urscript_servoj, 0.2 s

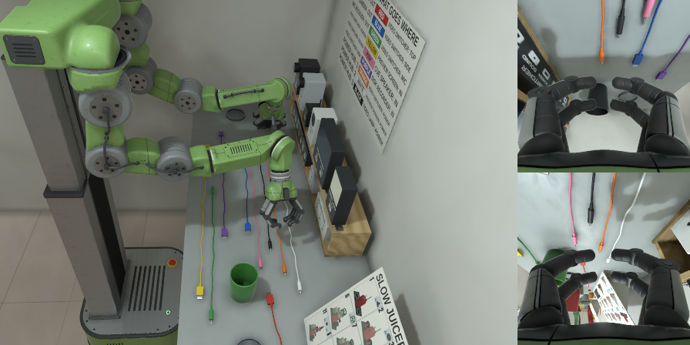R joints -11 -8 70 35 12 -118 36, 546 -229 111, 9 -46 -88, 98 20 0, 20, tips 18 -18 131, 18 18 131, -18 18 131, -18 -18 131. L joints -3 3 51 52 23 -133 45, 550 278 124, 0 42 -91, -100 0 0, 19, tips 18 18 131, 18 -18 130, -18 -18 130, -18 18 130. Torso joints 809. Base. Camera 320 -1017 1070, 12 73 -68, 99 -8 9
servoj([-0.1880, -0.1444, 1.2240, 0.6170, 0.2045, -2.0619, 0.6218]) # right
rq_move(215) # right
set_thumb([0.018, -0.018, 0.131]) # right
set_index([0.018, 0.018, 0.131]) # right
set_middle([-0.018, 0.018, 0.131]) # right
set_ring([-0.018, -0.018, 0.131]) # right
servoj([-0.0560, 0.0514, 0.8856, 0.9025, 0.4032, -2.3249, 0.7934]) # left
rq_move(216) # left
set_thumb([0.018, 0.018, 0.131]) # left
set_index([0.018, -0.018, 0.130]) # left
set_middle([-0.018, -0.018, 0.130]) # left
set_ring([-0.018, 0.018, 0.130]) # left
set_torso([0.809])
set_base([0.000, 0.000, 0.0000])

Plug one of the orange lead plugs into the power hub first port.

servoj([-0.1568, -0.1211, 1.2079, 0.6001, 0.2124, -2.0529, 0.6259]) # right
set_thumb([0.018, -0.018, 0.130]) # right
servoj([-0.0562, 0.0578, 0.8813, 0.8975, 0.4014, -2.3221, 0.7925]) # left
rq_move(214) # left
